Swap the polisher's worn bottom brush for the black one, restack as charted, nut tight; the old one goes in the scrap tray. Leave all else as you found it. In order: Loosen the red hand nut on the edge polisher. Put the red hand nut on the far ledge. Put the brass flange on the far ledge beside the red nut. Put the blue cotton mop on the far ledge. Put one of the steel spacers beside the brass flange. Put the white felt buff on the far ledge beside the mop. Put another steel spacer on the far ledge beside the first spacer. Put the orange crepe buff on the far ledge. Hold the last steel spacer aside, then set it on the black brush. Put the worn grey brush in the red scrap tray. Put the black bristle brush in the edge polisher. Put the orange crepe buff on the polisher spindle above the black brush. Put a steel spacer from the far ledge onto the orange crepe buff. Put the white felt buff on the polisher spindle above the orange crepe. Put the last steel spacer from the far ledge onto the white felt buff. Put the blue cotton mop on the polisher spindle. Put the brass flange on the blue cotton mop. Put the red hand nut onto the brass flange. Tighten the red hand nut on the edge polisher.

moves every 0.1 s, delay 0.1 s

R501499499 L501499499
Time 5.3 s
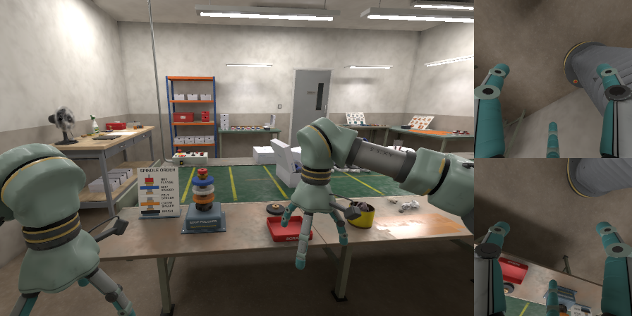C515 R542578353500600500400500500142t500418647i571541647m429541647e593535307 L435583312500600500600500500142t500582647i571459647m429459647e375548286 E500515

R501496499 L501496499
R501490499e498492501 L501490499e501492501
R500481498e498484501 L500481499e501483501
R500473498e498476501 L500473498e501475501
R500469498e497472501 L500469498e501472501
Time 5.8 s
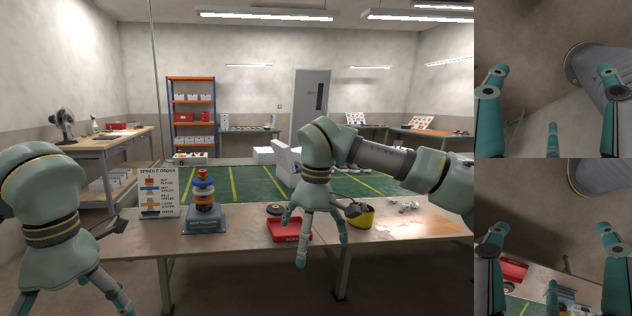C516 R542577353500600500400500500142t500418647i571541647m429541647e592534306 L435583312500600500600500500142t500582647i571459647m429459647e375547285 E500515

R501470499e497473501 L501470498e501472501
R501472499e497475501 L501472499e501474502
R501475499e498477502 L501474499e501476502
R500474499e498475501 L501473499e501475502
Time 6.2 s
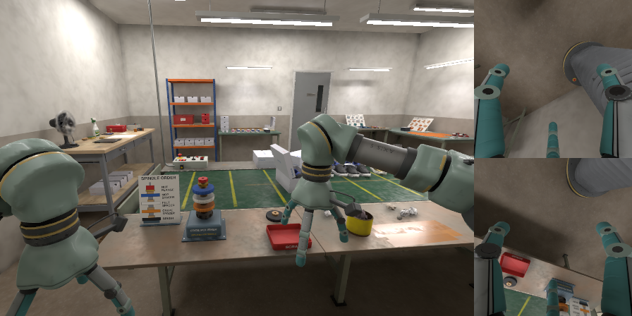C515 R542576353500600500400500500142t500418647i571541647m429541647e592533306 L435582312500600500600500500142t500582647i571459647m429459647e375547285 E500515

R500476499e499476502 L501475499e501476501
R501481498e500481502 L501482499e500481501
R501490498
L500497499
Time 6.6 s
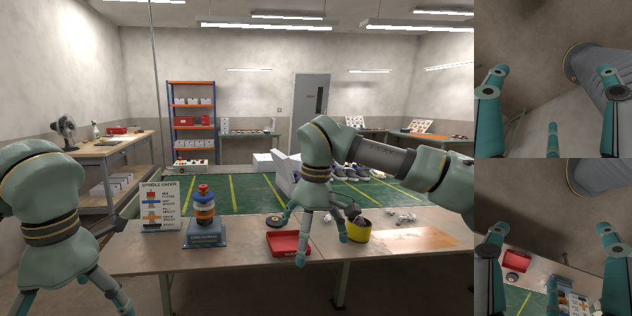C515 R542577353500600500400500500142t500418647i571541647m429541647e592534306 L435582312500600500600500500142t500582647i571459647m429459647e375547285 E500515

hold
hold
hold
hold
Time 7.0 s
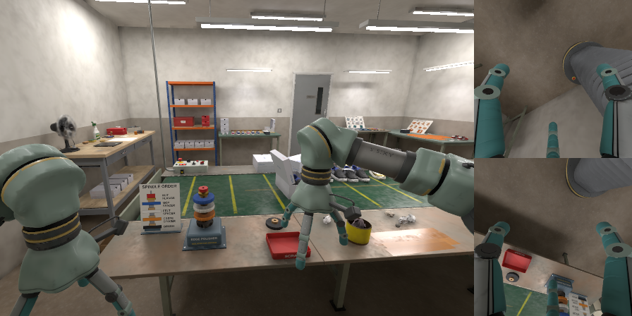C516 R542578353500600500400500500142t500418647i571541647m429541647e593535306 L435583312500600500600500500142t500582647i571459647m429459647e375548285 E500515

E500504
E500524
E500554
E500586
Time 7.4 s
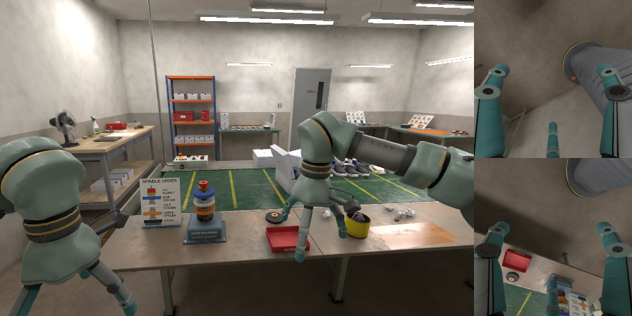C518 R542577353500600500400500500142t500418647i571541647m429541647e593533307 L435582312500600500600500500142t500582647i571459647m429459647e375547285 E500518

E501606
E501607
E501588
E500555
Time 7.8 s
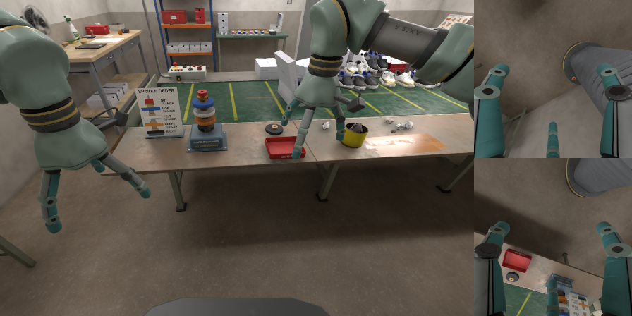C542 R542567356500600500400500500142t500418647i571541647m429541647e593524309 L435572315500600500600500500142t500582647i571459647m429459647e375537288 E500542

hold
hold
hold
hold
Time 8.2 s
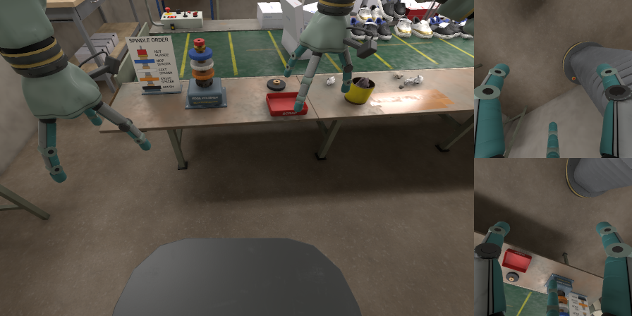C550 R542564358500600500400500500142t500418647i571541647m429541647e593521311 L435570317500600500600500500142t500582647i571459647m429459647e375534290 E500550

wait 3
B503500500
B508500501
B514501502
B519501502
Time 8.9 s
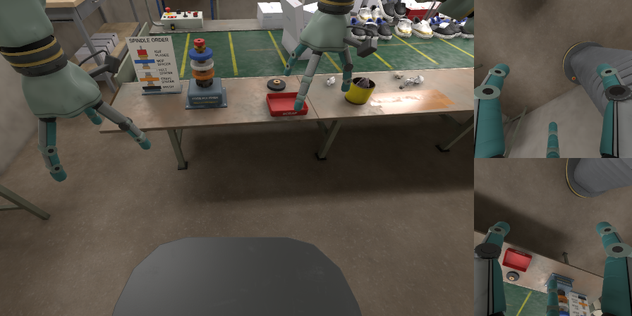C550 R542564358500600500400500500142t500418647i571541647m429541647e593521311 L435569317500600500600500500142t500582647i571459647m429459647e375534291 E500550

B524502502
B529502503
B534502504
B538502504
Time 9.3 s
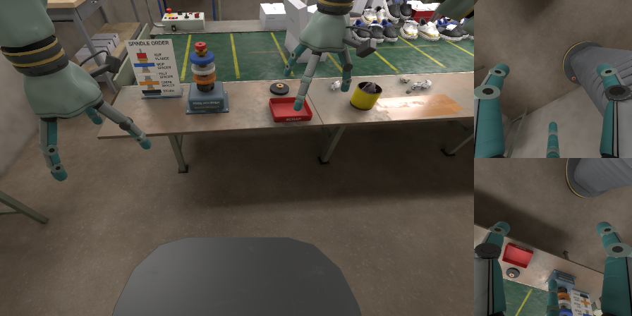C550 R542564358500600500400500500142t500418647i571541647m429541647e593521310 L435570317500600500600500500142t500582647i571459647m429459647e375534289 E500550

B541503504
B545503505
B548503506
B551503506
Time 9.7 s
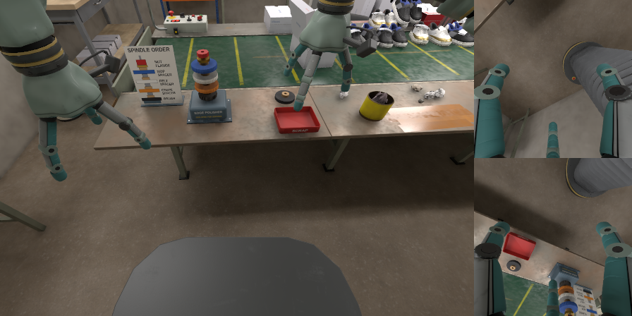C550 R542564358500600500400500500142t500418647i571541647m429541647e593521309 L435569317500600500600500500142t500582647i571459647m429459647e375534288 E500550

B553503505
B555503506
B556503506
B556504506
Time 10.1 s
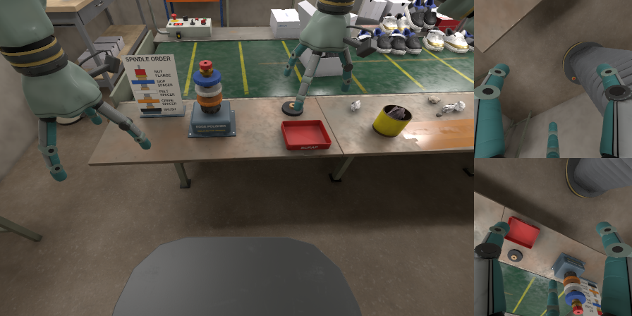C550 R542564358500600500400500500142t500418647i571541647m429541647e593521308 L435570317500600500600500500142t500582647i571459647m429459647e375534288 E500550

B556504506
B555504506
B555503506
B553503506
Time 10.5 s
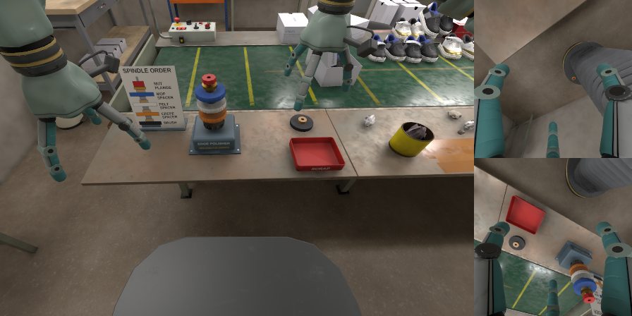C550 R542564358500600500400500500142t500418647i571541647m429541647e593521308 L435570317500600500600500500142t500582647i571459647m429459647e375534287 E500550

B551503506
B548503505
B546503505
B542503505
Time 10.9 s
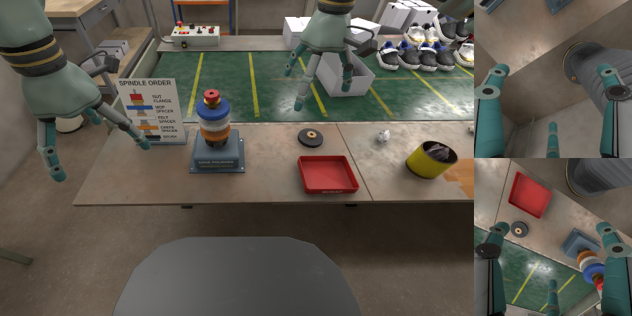C550 R542564357500600500400500500142t500418647i571541647m429541647e593521308 L435570317500600500600500500142t500582647i571459647m429459647e375534287 E500550

B538502504
B534502503
B530502503
B525502503
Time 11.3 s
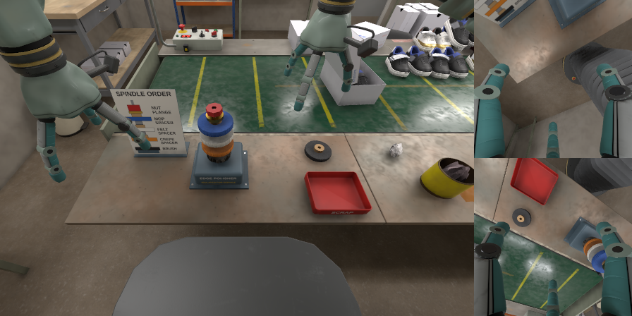C550 R542564357500600500400500500142t500418647i571541647m429541647e593521309 L435569316500600500600500500142t500582647i571459647m429459647e375534288 E500550

B519501502
B514501502
B509500501
hold
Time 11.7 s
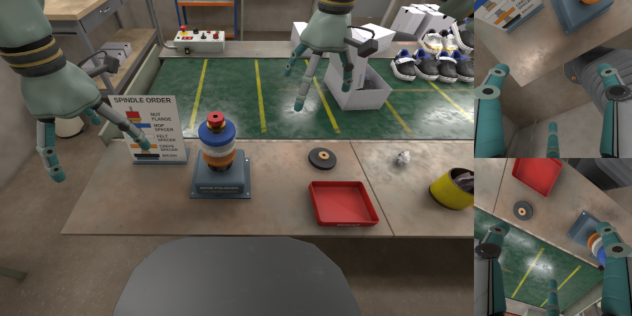C551 R542564357500600500400500500142t500418647i571541647m429541647e593521309 L435569316500600500600500500142t500582647i571459647m429459647e375534289 E500550

hold
hold
hold
hold
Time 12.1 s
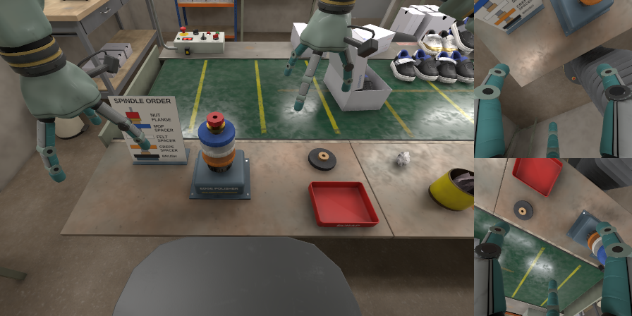C550 R542564357500600500400500500142t500418647i571541647m429541647e593521311 L435569317500600500600500500142t500582647i571459647m429459647e374534290 E500550

hold
R502502492t500508500i493496500m507496500 L507499504500506500500t500492500i493504500m507504500
R503506480t500512500i490494500m510494500 L515499508500515500500t500488500i489506500m511506500
R505513463t500511500i490494500m510494500 L530499518500529500500t500489500i490506500m510506500
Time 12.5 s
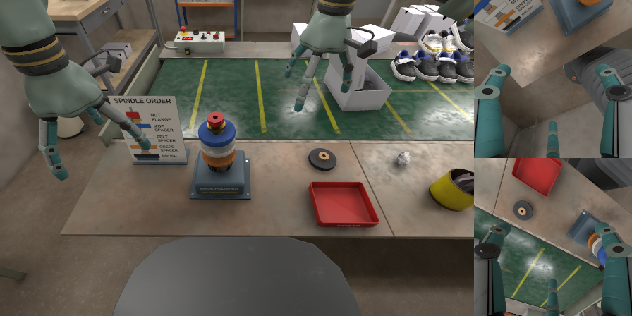C550 R542565356500600500400500500138t500423647i567539647m433539647e593521311 L436570318500600500600500496139t500577647i567461647m433461647e375534290 E500550

R507520450t500508499i492495499m508495499 L544499527500542500500t500491500i491505500m509505500
R508522446t500506500i497498500m503498500 L555500535501552500500t500494500i490506500m510506500
R508521450t500503500i501500500m499500500 L560501539501558500500t500495500i490506500m510506500
R506515462t500499501i493496501m507496501 L561501541501560500500t500495500i491505500m509505500
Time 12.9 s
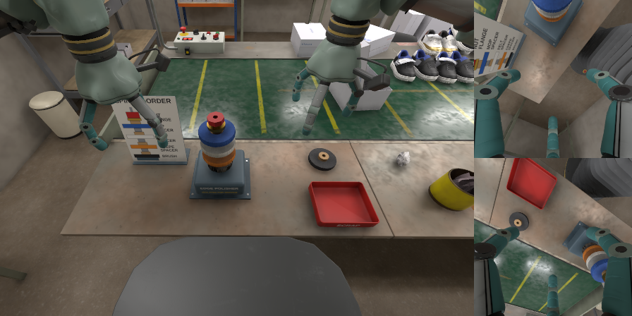C550 R544572340500600500400500500117t500434647i558533647m442533647e603526307 L451570328500600499585500448112t500566647i554469647m446469647e386530301 E500550

R503509474t500498500i498499500m502499500 L561501541501561500500t500493500i490506500m510506500e560488534
R501504486t500501500i497498500m503498500 L559501540500560499500t500492500i490506500m510506500
R500501494500499500500t500511500i489494500m511494500 L555501537501557499500t500492500i490506500m510506500
Rt500503500i497498500m503498500 L544504530501549499500t500492500i490506500m510506500
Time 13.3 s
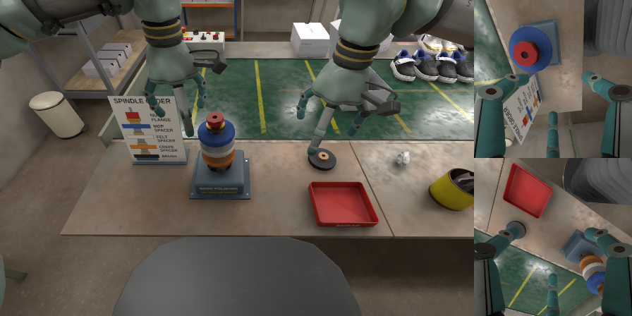C550 R545575332500600500400500500112t500434647i555531647m445531647e608530304 L472571343500600499528499404088t500557647i543475647m457475647e407525313 E500550

Rt500499499i503502499m497502499 L532508521501540500500t500492500i496502500m504502500
R499498498 L520514513501525500500t500492500i496502500m504502500
L512517508t500489500
Rt500499500 L506520504t500498499i495503499m505503499
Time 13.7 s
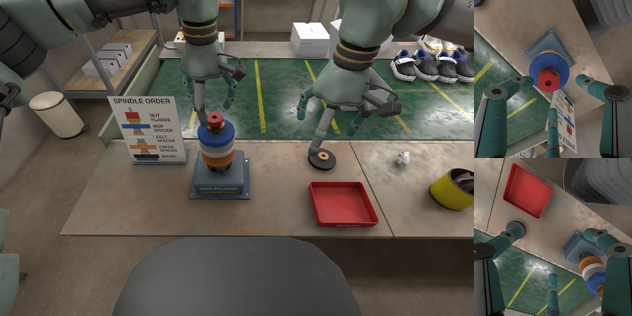C550 R545575332500600500400500499111t500435646i555531647m445531647e608531304 L483574350499600500484500401072t500548647i536479647m464479647e421523318 E500550

Ri501501500m499501500 L502521502t500493498i488507497m512507497
L500519499t500498500i498501500m502501500
L500515499t500491499i493504498m507504498
L499509498t500499501i506497501m494497501
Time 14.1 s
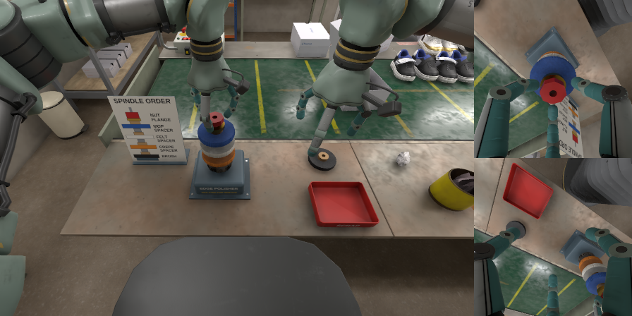C550 R545575332500600500400500499114t500435646i556532646m444532646e608530304 L485582352500600500483500401057t500541646i529483646m471483646e422528319 E500550

Li505497501m495497501
hold
hold
hold
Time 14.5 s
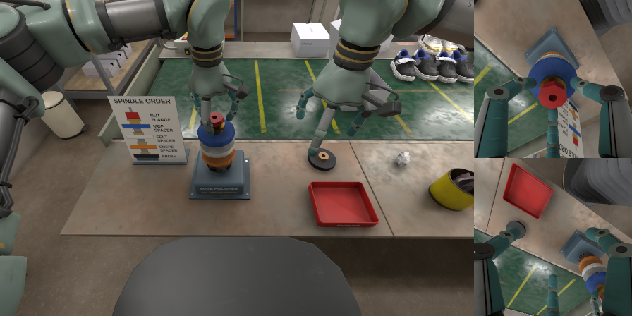C550 R545575332500600500400500499114t500435646i556533646m444533646e608530304 L485584351500600500483500401063t500540647i534480647m466480647e422529320 E500550

hold
hold
R499498498 L499498498
R498498498 L499497498
hold
R498498498
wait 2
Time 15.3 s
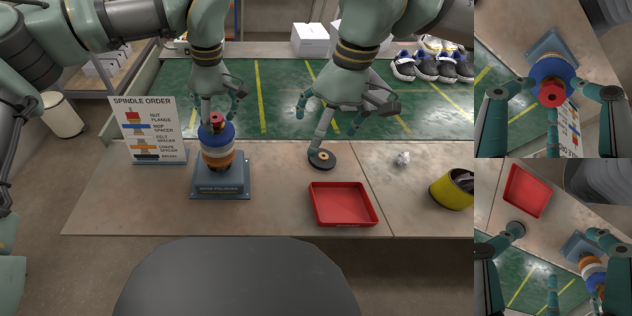C550 R545575331500600500400500499114t500435646i556533646m444533646e608530304 L485583351500600500483500401063t500540647i534480647m466480647e422529320 E500550

L500498498t500491500i493504500m507504500
L501497498500501499500t500488500i489506500m511506500
L501496498t500488500i489506500m511506500
L500497498t500495500i495503500m504503500
L499498499500499500500t500490497i489507496m511507496
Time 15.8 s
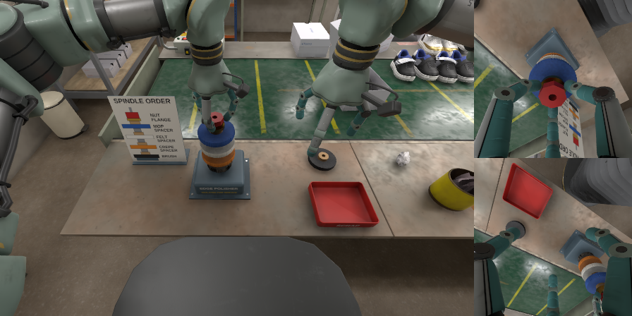C550 R545575331500600500400500499114t500435646i556533646m444533646e608530304 L485583351500600500483500402041t500528647i525485647m475486647e422529320 E500550

Lt500480491i475515486m524514487
Lt500471485i465520476m534520477
L499498498500500500500t500474487i468518480m530517481
Li468518479m530518480
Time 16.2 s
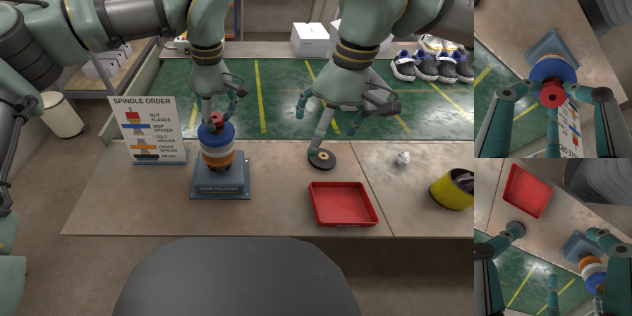C550 R545575331500600500400500499114t500435646i556533646m444533646e608530304 L485583351500600500483500401036t500526646i524487646m478487646e422529320 E500550

Lt500472485i465520476m533520477e503504502
L499498499500495500500t500477489i470517482m527517483
L499498499500490500500t500478489i472516483m526516484
L499498499500482500500t500477489i470517482m528517483
L499498498500475500500t500474486i466518478m531519479
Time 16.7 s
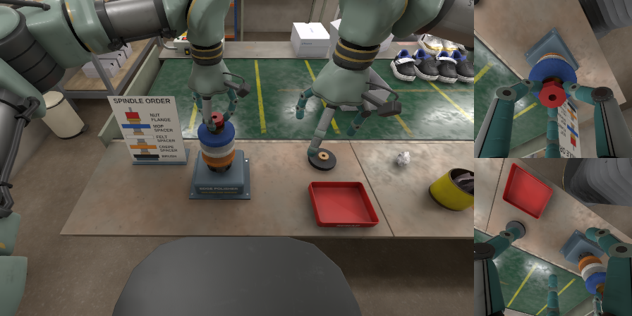C550 R545575331500600500400500499114t500435646i556533646m444533646e608530304 L485583351500600500488500401036t500526646i524487646m478487646e422530320 E500550

L499498499500468500500t500471484i463520474m534521475
L499498499500464500500t500469483i462521472m535521473
L499498499500473500500t500474487i467518479m530518480
Lt500479490i472515484m526516485
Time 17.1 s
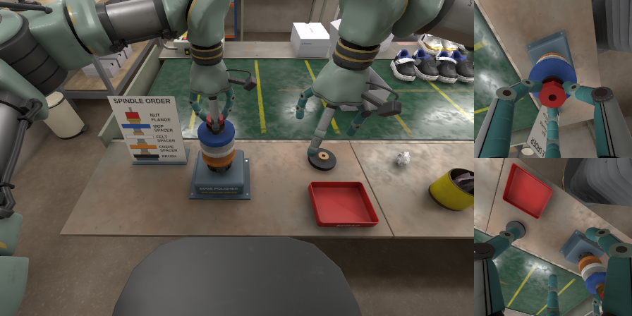C550 R545575331500600500400500499114t500435646i556533646m444533646e608530304 L485583351500600500523499403036t500525646i523487646m478487645e422531320 E500550

Lt500477489i470516482m527517483
Lt500474486i466518478m531519479
Lt500471484i463520474m534520475
L499498499500496500500t500469483i462521472m536521473
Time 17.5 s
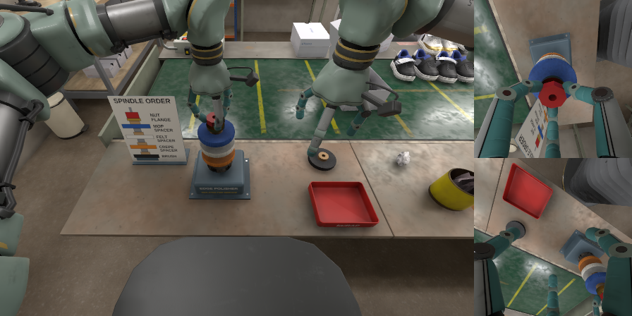C550 R545575331500600500400500499114t500435646i556533646m444533646e608530304 L485583351500600500534500406036t500526646i523487646m478487646e422532320 E500550

L499497499500480500500
L499497499500461500500e501510502
L499497499500445500500
L499498499500437500500
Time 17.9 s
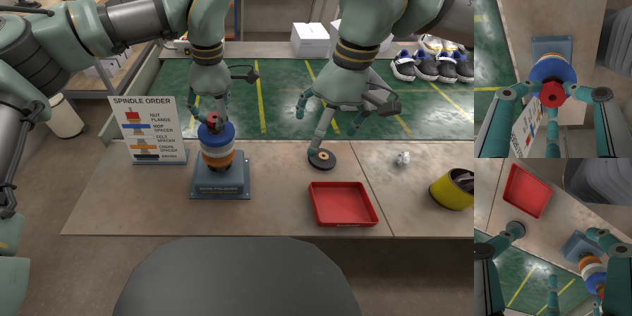C550 R545575331500600500400500499114t500435646i556533646m444533646e608530304 L485583351500600499553499415036t500525646i523487646m478487645e422533321 E500550

L499497499500434500500e503515503
L499497499500433500500
L498497499500432500500
L498497499500432500500
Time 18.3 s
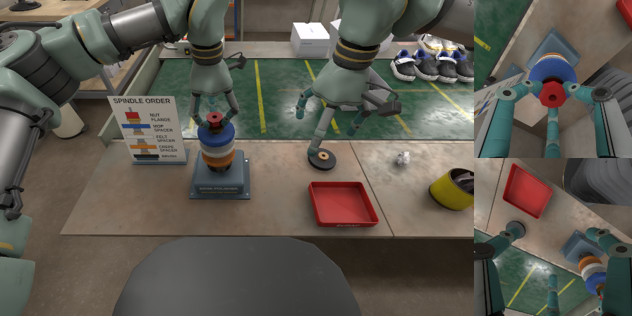C550 R545575331500600500400500499114t500435646i556533646m444533646e607530304 L485583351500600500597499476036t500526646i523487646m478487645e422538322 E500550

L498498499500432500500
L498498499500432500500
L498497499500432500500e505505502
L498497499500432501500e504499501
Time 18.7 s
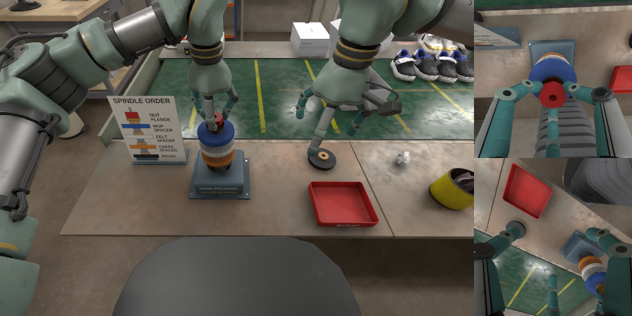C550 R544575331500600500400500499114t500435646i556533646m444533646e607530304 L485583351501600500583499555036t500526646i522486646m478487645e423542322 E500550

L498497499499432500500e501497500
L498497498500432500500
L498498498500432500500e500501500
L498498498500432500500e503500501
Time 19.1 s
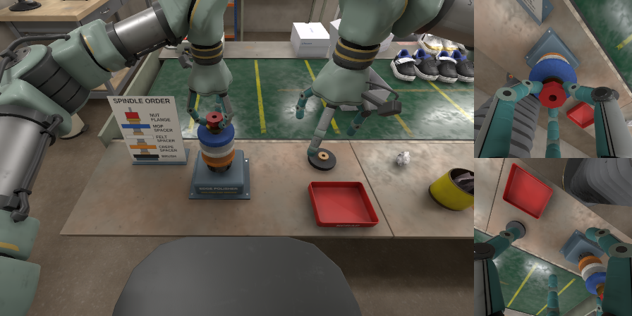C550 R544575331500600500400500499114t500435646i556533646m444533646e607530304 L485583351501600500516500599036t500525646i522486646m477487646e423543322 E500550

L498497498499432500500e501499500
L498497498499432500500e501499500
L498497498499432500500e501497500
L498498498500432500500
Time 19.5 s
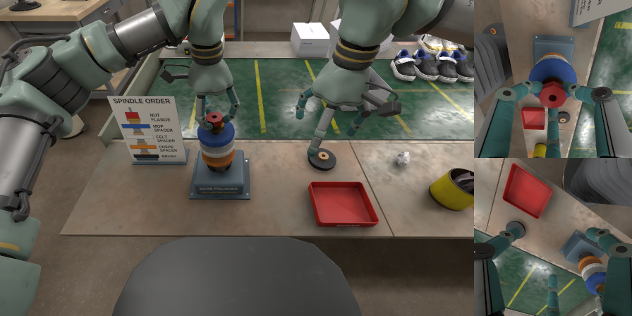C550 R544575331500600500400500499114t500435646i556533646m444533646e607530304 L485583351501600500438500579036t500525646i522486646m478487646e423543322 E500550

L498498498500432500500e503500501
L499498498500432500500e501500500
L499497498499433500500e502497500
L499497498499433500500e501500500
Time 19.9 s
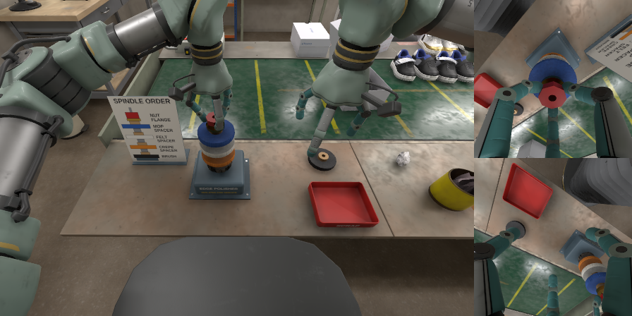C550 R545575331500600500400500499114t500435646i556533646m444533646e608530304 L485583351500600500400500508036t500525645i523486646m478487645e423543322 E500550

L499498498500432500500t500472485i465521476m534519476
L499498498500436500500t500478489i472518482m528515483
L499498498500455500500t500479490i473517484m527515485
L499498498500477500500
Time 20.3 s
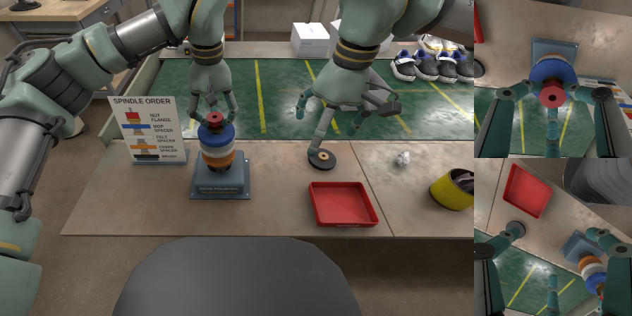C550 R545575331500600500400500499114t500435646i556533646m444533646e608530304 L485583351500600500426500433036t500525645i523487646m478487646e424544323 E500550

hold
hold
hold
Lt500484493i478512489m521512489
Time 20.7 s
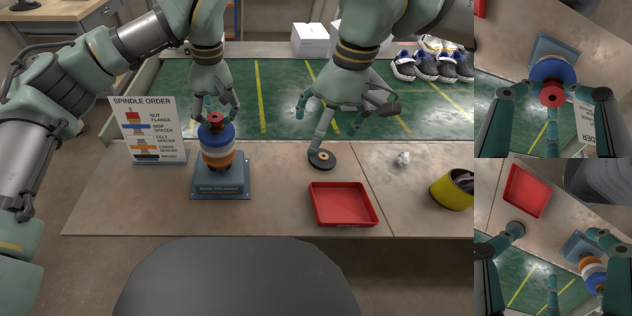C550 R545575331500600500400500499114t500435646i556533646m444533646e608530304 L485583351500600500441500420036t500525646i524487646m478486646e424545323 E500550

L499498498500501500500t500494498i492504497m507504497
L499498498500504500500t500501500i501500500m499500500
L499498499500510500500t500502500i502500500m499499500
L499498499500528500500t500503500i503499500m498499500
L499499499500548500500t500504500i503499500m498498500
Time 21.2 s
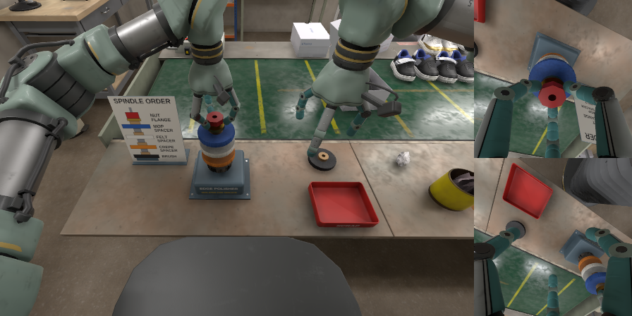C550 R545575331500600500400500499114t500435646i556533646m444533646e608530304 L485582351500600500435500424041t500528646i526485646m476485646e424545323 E500550

L499499499500562500500m498498500
L499499499500568499500
L500499499500569499500m498499500
L500498498500569500500t500501500
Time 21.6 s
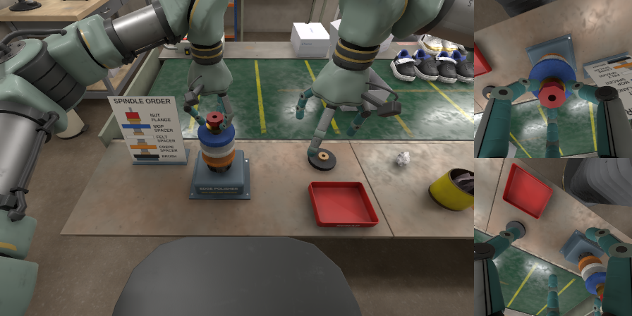C550 R545575331500600500400500499114t500435646i556533646m444533646e608530304 L485582351500600500401500488047t500531646i528484646m474484646e423540322 E500550

L499498498501569500500t500502500i501499500m498500500
L499498499501569500500
L499499499500569500500
L499499499500569500500m499500500e501490498
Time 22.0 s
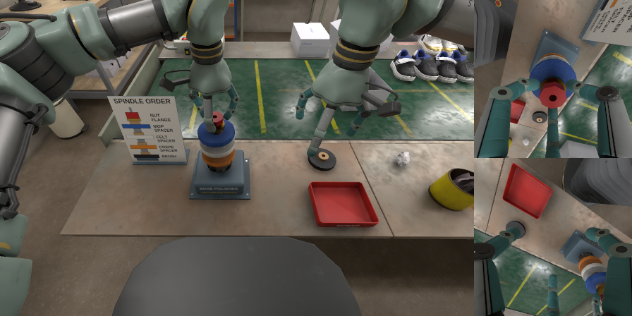C550 R545575331500600500400500499114t500435646i556533646m444533646e608530304 L485582351500600500425500566050t500533646i529483646m472483646e422535321 E500550

L499499499500569500500
L499499499500569499500
L499498498500569499500
L499498498500569500500
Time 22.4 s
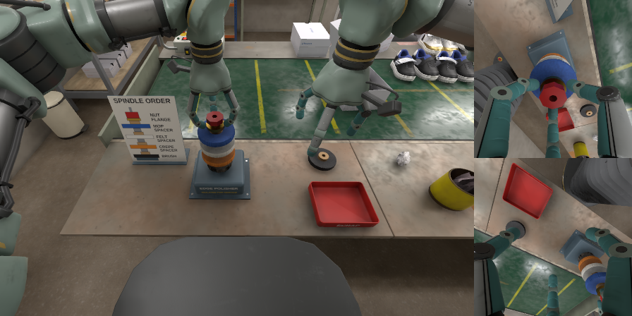C550 R545575331500600500400500499114t500435646i556533646m444533646e608530304 L485582351500600499498501600051t500533646i529483646m471483646e422530320 E500550

L499498498501569500500
L500499499501569500500
L500499499500569499500
L500499499500569500500e502496499
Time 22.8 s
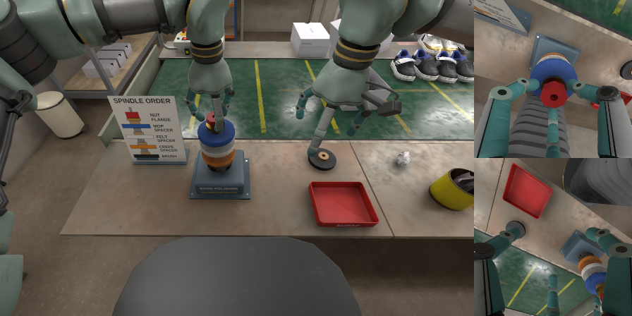C550 R545575331500600500400500499114t500435646i556533646m444533646e608530304 L485582351500600500573500568051t500533646i529483646m471483646e422526319 E500550

L499499499500569500500
L499499499501569500500
L499498498500569499500
L499499498500569500500
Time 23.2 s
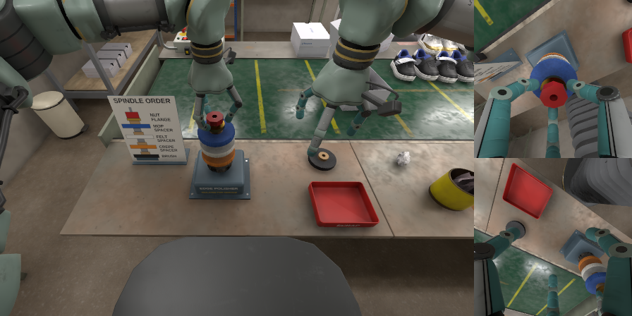C550 R545575331500600500400500499114t500435646i556533646m444533646e608530304 L485582351500600500600500491051t500533646i529483646m471483646e422523318 E500550

L499498498500569500500
L499499499501569500500
L500499499500570499500
L499499499500566500500
